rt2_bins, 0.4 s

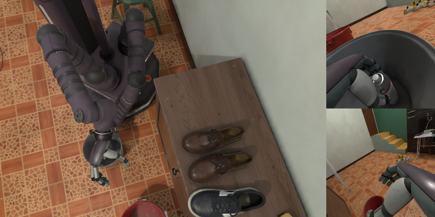R 448 -551 850, 72 -26 -64, -34 -94 -1, 80, tips 15 -5 140, 21 90 141, 4 89 141, -12 90 136, -27 93 120. L 189 -498 162, -23 -14 -96, -57 82 2, 49, tips 15 -12 140, 21 -75 141, 4 -77 140, -12 -69 135, -27 -73 120. Camera 578 -509 1793, -10 27 -96, 87 48 4

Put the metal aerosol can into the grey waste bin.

0 128 128 128 128 128 128 76 128 128 128 128 128 128 128 128 128 128 128 128 128 128 128 128 129 120 128 128 128 179 128 128 128 128 128 128 128 128 128 128 128 128 128 128 128
